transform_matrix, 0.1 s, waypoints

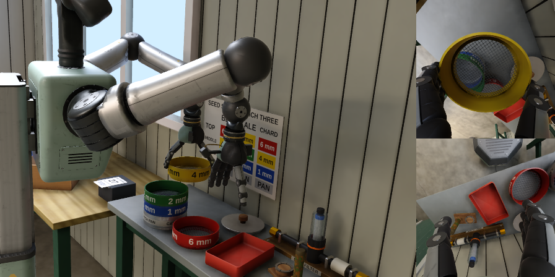R 456 -165 241, 0 0 -100, 0 100 0, 126, tips 0 -75 145, 23 74 147, 0 74 147, -23 74 147. L 492 200 196, 0 0 -100, 89 -45 0, 126, tips 0 83 140, 23 -82 142, 0 -84 140, -23 -81 142. Base. Camera -155 -1244 720, 43 87 -26, 90 -43 6
right matrix: -1.000 0.000 -0.003 0.456 0.000 1.000 -0.001 -0.165 0.003 -0.001 -1.000 0.241; gripper: 0.126; thumb: 0.000 -0.075 0.145; index: 0.023 0.074 0.147; middle: 0.000 0.074 0.147; ring: -0.023 0.074 0.147
left matrix: 0.449 0.894 0.003 0.492 0.894 -0.449 0.002 0.200 0.003 0.002 -1.000 0.196; gripper: 0.126; thumb: 0.000 0.083 0.140; index: 0.023 -0.082 0.142; middle: 0.000 -0.084 0.140; ring: -0.023 -0.081 0.142
base: 0.000 0.000 0.000

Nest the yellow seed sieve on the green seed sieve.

right matrix: -1.000 0.000 -0.001 0.457 0.000 1.000 -0.001 -0.164 0.001 -0.001 -1.000 0.240
left matrix: 0.496 0.868 -0.004 0.427 0.868 -0.496 0.003 0.186 0.001 -0.005 -1.000 0.199; thumb: 0.000 0.068 0.146; index: 0.023 -0.074 0.145; middle: 0.000 -0.074 0.145; ring: -0.023 -0.074 0.145
